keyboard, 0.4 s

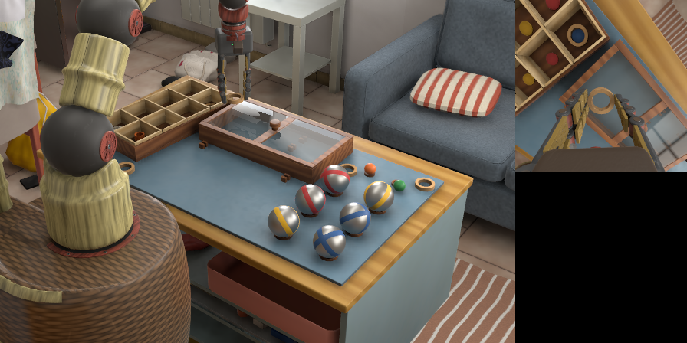R -66 911 1806, -1 100 0, 98 1 20, 47. Base. Camera 1045, 0 54 84, 100 0 0

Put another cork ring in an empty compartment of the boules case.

> a87 f7 w33 e5 x6
